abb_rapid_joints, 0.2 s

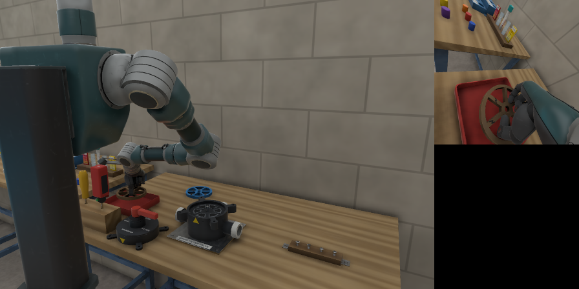R joints 49 7 -90 86 17 -63 64, 465 186 50, -1 0 -100, 88 47 -1, 16, tips 17 25 107, 17 67 108, 6 45 62, -10 43 56, -22 42 51. Torso joints 840. Base. Camera -512 -499 538, 92 30 -24, 30 -95 -1
MoveAbsJ [49.4,6.9,-90.2,85.9,17.4,-62.9,63.8], vmax, fine, tool0;
g_MoveTo 15.7;
Set_thumb [16.8,25.3,106.7];
Set_index [17.1,67.3,108.1];
Set_middle [6.3,44.7,62.4];
Set_ring [-10.1,43.1,55.8];
Set_little [-21.8,41.7,51.2];
Set_torso [840.3];
Set_base [0.0,0.0,0.0];

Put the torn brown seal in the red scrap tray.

MoveAbsJ [49.1,6.8,-90.2,85.7,17.1,-62.8,64.0], vmax, fine, tool0;
g_MoveTo 0.3;
Set_thumb [16.9,30.3,104.6];
Set_index [18.1,60.2,105.1];
Set_middle [6.4,44.7,62.3];
Set_ring [-10.2,43.4,55.6];
Set_little [-21.4,41.7,51.2];
Set_base [-0.1,0.1,0.0];
